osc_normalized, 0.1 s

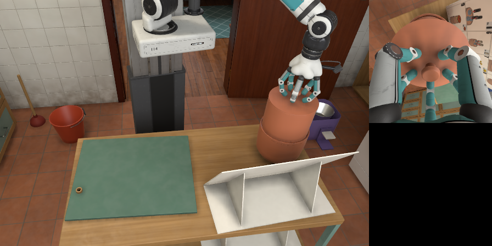R 557 369 292, 1 -7 -100, 17 -98 7, 57, tips 0 -41 145, 35 -11 146, 20 27 146, -20 27 146, -35 -11 146. Base. Camera 1265 -246 922, -71 21 -67, 28 96 1

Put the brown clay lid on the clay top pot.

[-0.001, -0.001, 0.005, 0.000, 0.000, 0.000, 0.19, 0.000, 0.000, 0.000, 0.000, 0.000, 0.000, 0.000, 0.000, 0.000, 0.000, 0.000, 0.000, 0.000, 0.000, 0.000, 0.000, 0.000, 0.000]
